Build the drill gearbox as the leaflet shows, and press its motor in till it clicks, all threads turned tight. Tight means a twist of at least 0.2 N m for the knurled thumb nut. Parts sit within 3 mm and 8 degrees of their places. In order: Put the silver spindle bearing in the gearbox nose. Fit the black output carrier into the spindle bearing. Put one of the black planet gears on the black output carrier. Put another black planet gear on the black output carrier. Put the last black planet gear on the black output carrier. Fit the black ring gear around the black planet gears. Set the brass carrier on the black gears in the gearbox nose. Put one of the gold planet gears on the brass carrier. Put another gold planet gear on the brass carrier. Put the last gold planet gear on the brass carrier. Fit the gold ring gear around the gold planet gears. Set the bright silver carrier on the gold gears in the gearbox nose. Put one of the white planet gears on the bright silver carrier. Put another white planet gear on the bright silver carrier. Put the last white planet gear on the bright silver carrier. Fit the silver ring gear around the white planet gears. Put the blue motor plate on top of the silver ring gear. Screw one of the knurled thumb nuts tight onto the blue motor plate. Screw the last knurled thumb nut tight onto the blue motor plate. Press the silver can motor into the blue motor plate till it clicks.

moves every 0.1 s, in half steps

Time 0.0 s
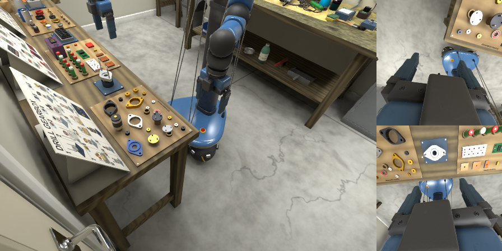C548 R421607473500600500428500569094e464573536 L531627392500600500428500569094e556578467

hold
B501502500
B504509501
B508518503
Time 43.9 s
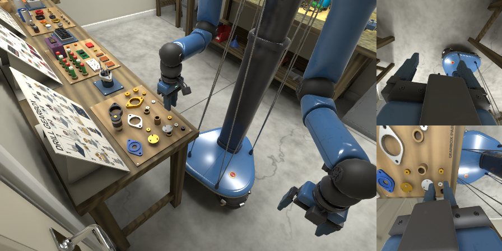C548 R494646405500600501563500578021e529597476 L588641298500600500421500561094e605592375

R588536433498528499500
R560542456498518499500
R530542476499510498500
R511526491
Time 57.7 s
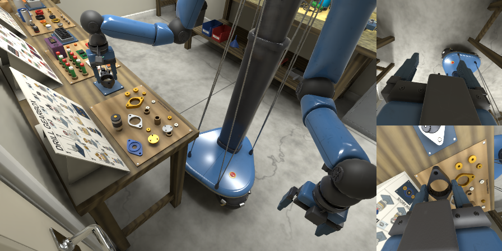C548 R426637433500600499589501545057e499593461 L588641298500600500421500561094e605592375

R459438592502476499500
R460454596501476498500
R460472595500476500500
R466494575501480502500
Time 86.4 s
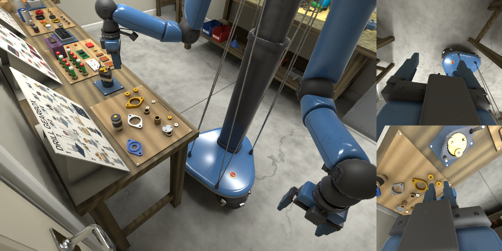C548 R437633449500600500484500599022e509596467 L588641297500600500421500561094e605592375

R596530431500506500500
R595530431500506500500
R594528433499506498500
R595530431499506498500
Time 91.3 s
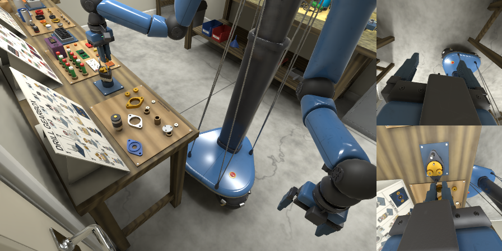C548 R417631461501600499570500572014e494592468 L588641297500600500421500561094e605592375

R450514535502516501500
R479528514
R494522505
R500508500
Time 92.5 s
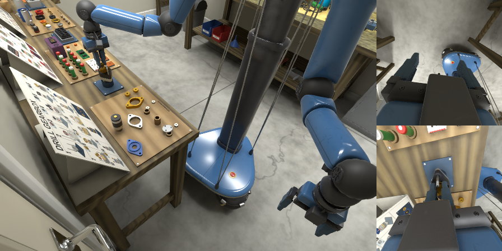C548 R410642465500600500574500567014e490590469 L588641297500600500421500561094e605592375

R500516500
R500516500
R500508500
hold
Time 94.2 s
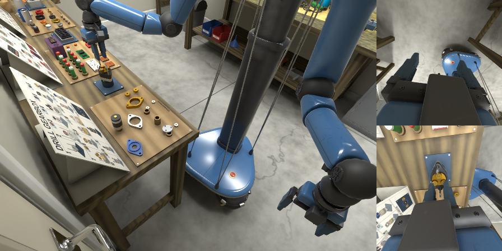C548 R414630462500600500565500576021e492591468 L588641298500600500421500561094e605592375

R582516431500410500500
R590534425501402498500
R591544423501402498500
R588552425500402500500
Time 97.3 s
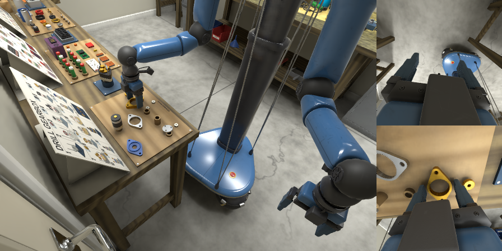C548 R452665429500600500430500572067e522597468 L588641297500600500421500561094e605592375

hold
hold
hold
hold
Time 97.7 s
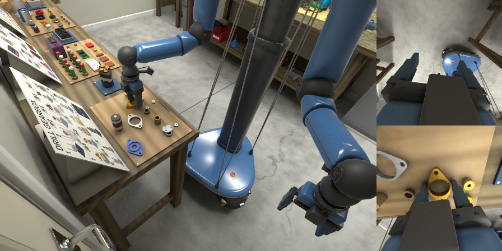C548 R452665429500600500430500572057e522597468 L588641297500600500421500561094e605592375

R499488502
R499468502
R488444511500486500500
R468422528500464500500
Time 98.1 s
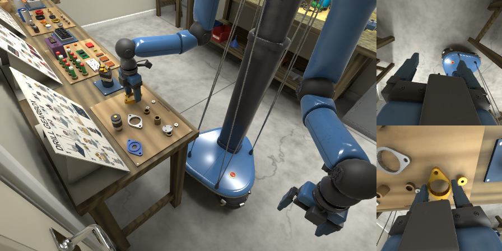C548 R451658431500600500427500569056e522597468 L588641297500600500421500561094e605592375

R450412541500444500500
R439414548500432500500
R435422555502428501500
R432426559502424501500
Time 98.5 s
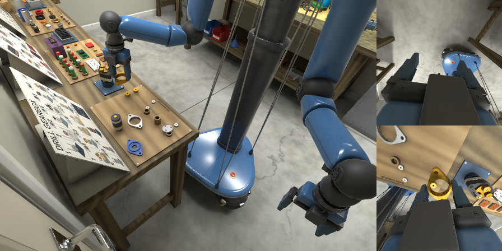C548 R437638443500600500402500519056e513596466 L588641297500600500421500561094e605592375

R427432559502418501500
R424442563502414501500
R424456563500414500500
R427474561500418500500
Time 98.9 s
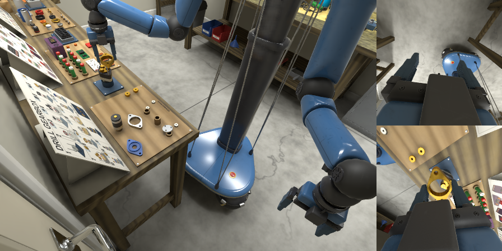C548 R422627454500600499407500463056e497593466 L588641297500600500421500561094e605592375

R443498549499434502500
R468520528501460502500
R486522510502482501500
R497510503500494500500
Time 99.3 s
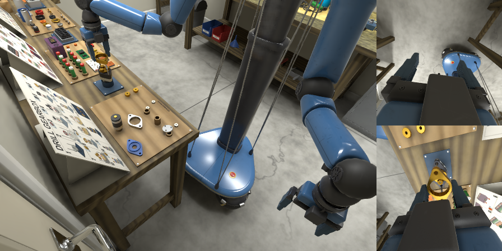C548 R413630462501600500425500434056e491590468 L588641298500600500421500561094e605592375

hold
hold
hold
R500504500
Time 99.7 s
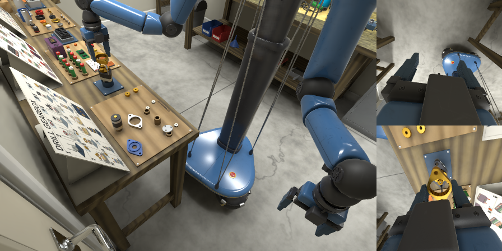C548 R413630462500600500425500434056e491590468 L588641297500600500421500561094e605592375

R500508500
R501512498
R501516498
R500526500
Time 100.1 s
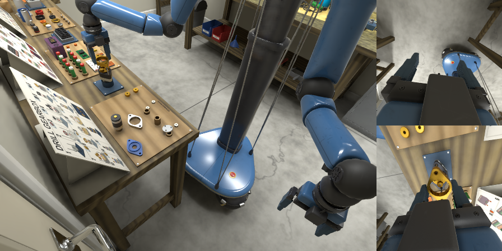C548 R413634462500600500425500434056e491590468 L588641297500600500421500561094e605592375

R500536500
R502538501
R502534501
R500526500
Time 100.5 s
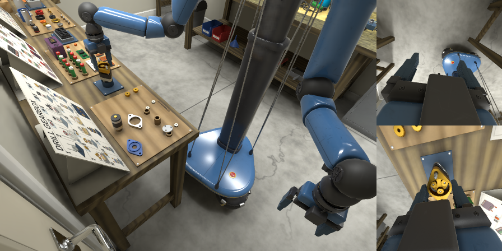C548 R413642462501600500425500434056e492591468 L588641297500600500421500561094e605592375

R500518500
hold
R502500501
hold
hold
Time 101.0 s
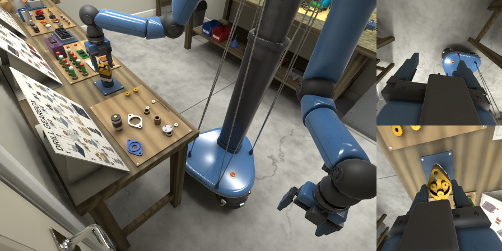C548 R413644462500600500425500434056e493591468 L588641297500600500421500561094e605592375

R500502500502500501510
R500500500501500502509
hold
hold
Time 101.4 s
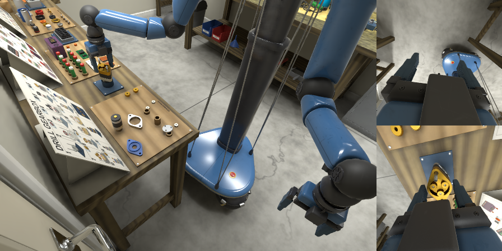C548 R413644462499600500425500434065e493591468 L588641297500600500421500561094e605592375

hold
hold
R500496500
R500474500
R502452499
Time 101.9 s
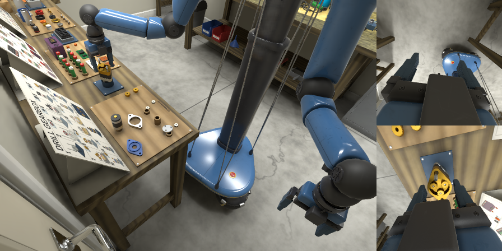C548 R413642462499600500425500434065e493591468 L588641297500600500421500561094e605592375

R517444486
R535450469499502498500
R563474444499504498500
R586498426500504500500
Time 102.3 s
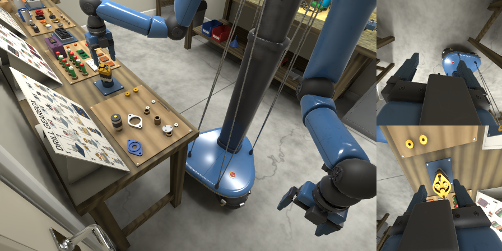C548 R421632455500600500424500435065e498593466 L588641298500600500421500561094e605592375

R595510416500504500500
R595518414501506498500
R595522416501506498500
R595524416498506499500
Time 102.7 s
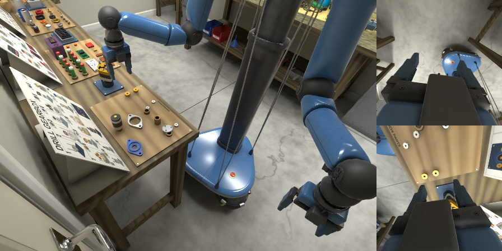C548 R442635436500600501422500438065e514596465 L588641297500600500421500561094e605592375

R595524416498506499500
R594524418498506499500
R595524416498506499500
R595524414499506498500
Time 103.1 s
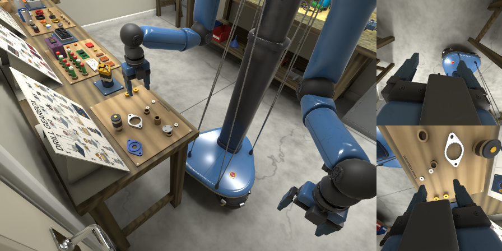C548 R463640417499600500419499442065e523597468 L588641297500600500421500561094e605592375

R593524416499506498500
R593526416
R592530419498504499500
R584536425498506499500
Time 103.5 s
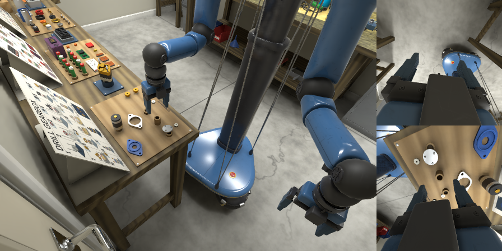C548 R484646399499600500417500445065e524597467 L588641297500600500421500561094e605592375

R558542449
R530542471
R512526489
hold
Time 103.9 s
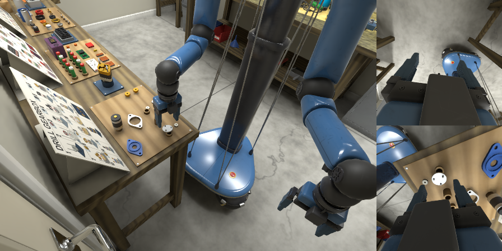C548 R492654391500600500416500446065e524597465 L588641297500600500421500561094e605592375

hold
R500500500
R500504500499500498489
R499518498490500493500
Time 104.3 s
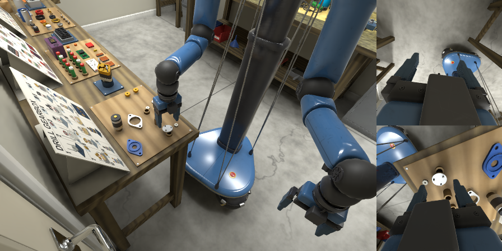C548 R492654391500600499416500446065e524597465 L588641298500600500421500561094e605592375

R499530498479500487500
R500536500485502489500
R499536502
R500528500
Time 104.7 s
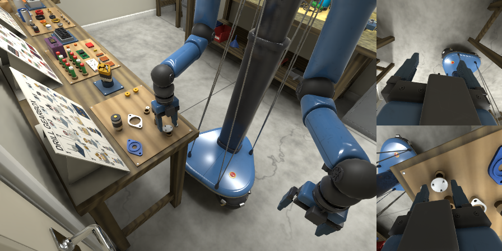C548 R492662391507599490415501447054e525597468 L588641298500600500421500561094e605592375

R500520500
R500510500
R500502500
hold
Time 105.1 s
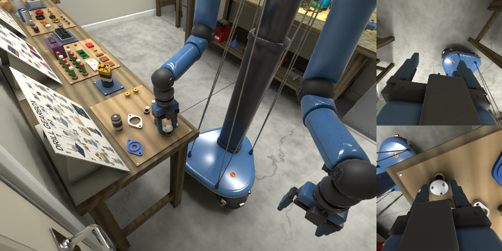C548 R492665391507599490415501447054e524597468 L588641297500600500421500561094e605592375

hold
R500500500500500500476
hold
hold
hold
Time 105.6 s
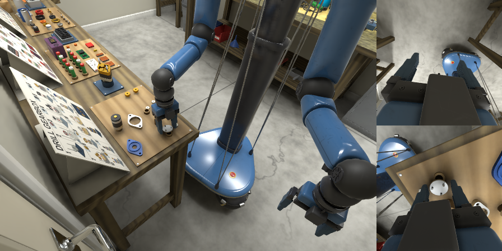C548 R492665391507599490415501447048e524597468 L588641297500600500421500561094e605592375

hold
hold
R500486500
R500466500
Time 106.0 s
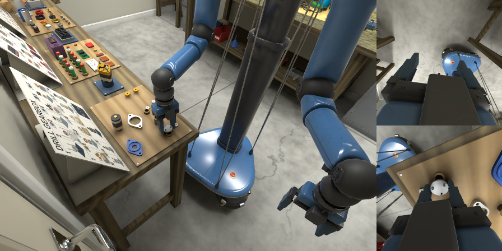C548 R492664391507599490415501447042e524597468 L588641297500600500421500561094e605592375

R493452508
R479446521
R456450541501500502500
R433458561503500503500
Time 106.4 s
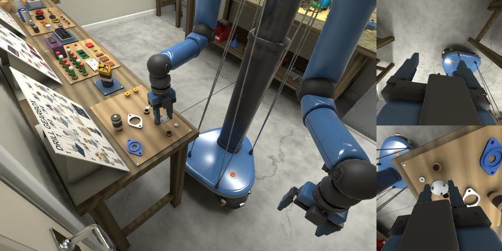C548 R487652396506599490415500447042e525597470 L588641297500600500421500561094e605592375

R419466573504500501500
R414470576504500501500
R413468578505500504500
R413468578505500504500
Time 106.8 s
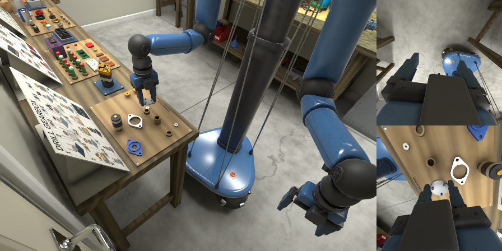C548 R468645413505600492415500447042e525597470 L588641297500600500421500561094e605592375

R414468576505500504500
R414468576505500504500
R413468578505500504500
R413468578
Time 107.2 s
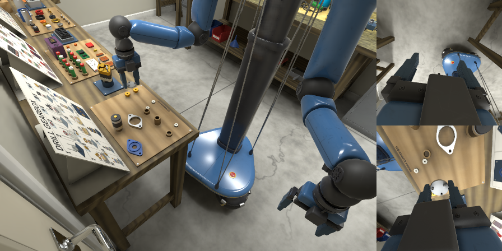C548 R449638430503600495415500447042e518597467 L588641297500600500421500561094e605592375

R411468577503500503500
R411468577505500504500
R411470577505500504500
R413474580505500504500
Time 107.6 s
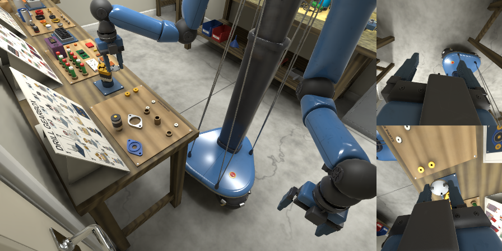C548 R432632445502600497415500447042e504595466 L588641297500600500421500561094e605592375

R416486575
R426502565503502503500
R445520548
R474534523
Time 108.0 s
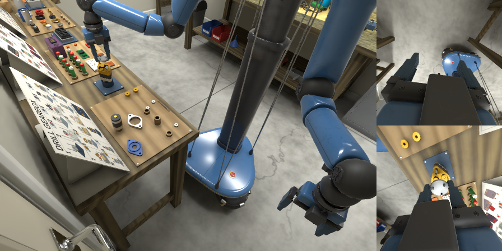C548 R414632461500600499415500448042e492591468 L588641298500600500421500561094e605592375

R494532506
R500516500502500501500
hold
hold
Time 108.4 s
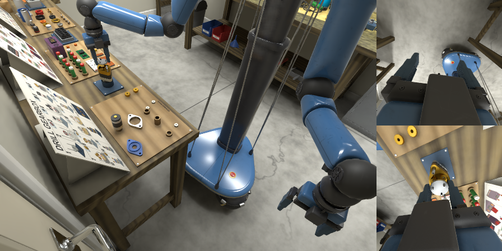C548 R413636462500600500415500448042e492591468 L588641297500600500421500561094e605592375

hold
R500510500
R500520500
R501522498
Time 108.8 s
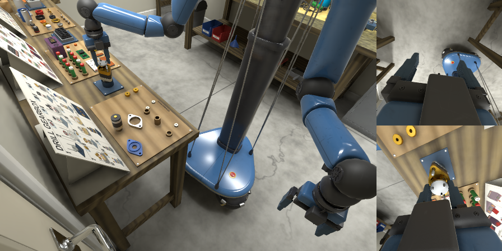C548 R413638462500600500415500448042e492591468 L588641297500600500421500561094e605592375

R501516498
R500514500
R500514500
R500508500
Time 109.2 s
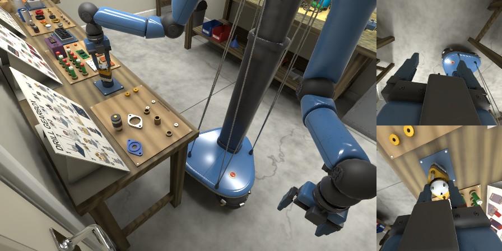C548 R413642462500600500415500448042e493591468 L588641297500600500421500561094e605592375

hold
hold
R500502500500500500510
R500502500500500500509
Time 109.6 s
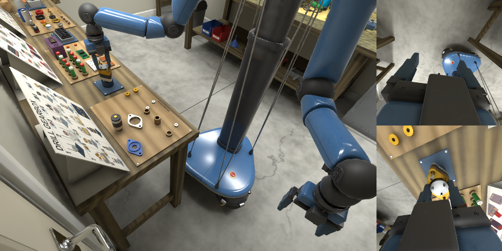C548 R413642462500600500415500448042e493591468 L588641297500600500421500561094e605592375

hold
hold
R499490502
R499468502
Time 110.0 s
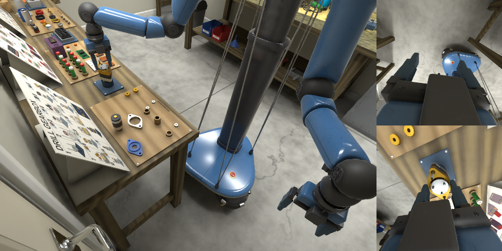C548 R413641462500600500415500448051e493591468 L588641297500600500421500561094e605592375

R507452496500502500500
R524452489500508500500
R551466478500520500500
R579484461500534500500
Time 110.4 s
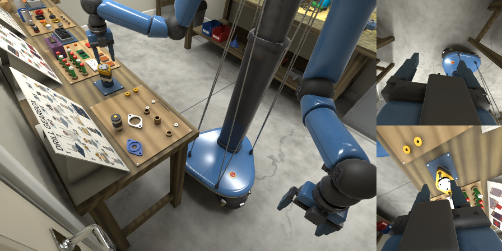C548 R419632459500600500411500454051e496592467 L588641297500600500421500561094e605592375

R598504453500540500500
R605520451500542500500
R603532452498542499500
R600542453498542499500
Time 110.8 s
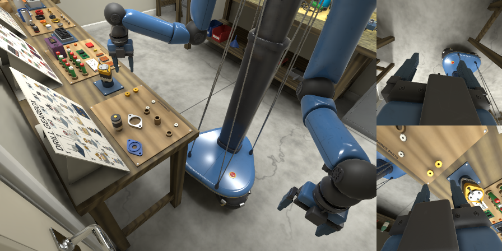C548 R441636448499600500401499485051e517597468 L588641297500600500421500561094e605592375

R598546453499542498500
R598548453499540498500
R595550456498538499500
R588554460500536500500
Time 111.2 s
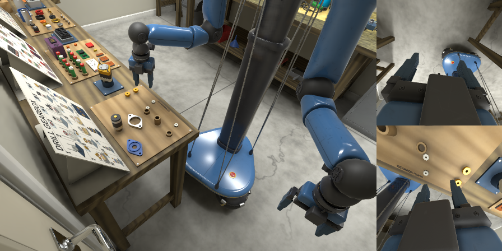C548 R465648437499600500402499519051e534597475 L588641297500600500421500561094e605592375

R566556468500528500500
R537552482498516499500
R515536492
R503516497499502498500
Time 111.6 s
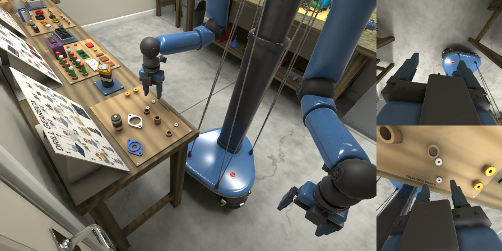C548 R473657433499600500404499529051e539596479 L588641297500600500421500561094e605592375

hold
R500498500
hold
hold
